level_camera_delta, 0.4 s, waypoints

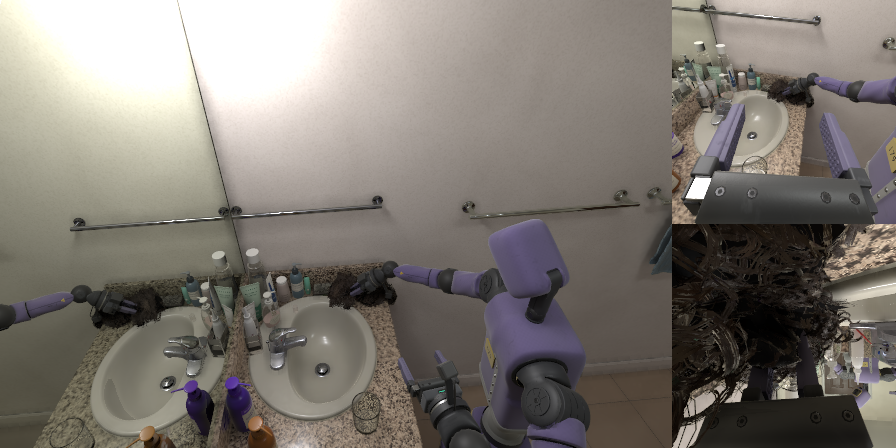R 20 1028 1016, -77 64 6, -1 8 -100, 17. L 138 647 440, -25 7 97, 97 8 24, 68. Camera 1923, -3 57 82, 100 5 0

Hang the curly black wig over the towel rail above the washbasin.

R499497500500501500483 L500500500500500500500
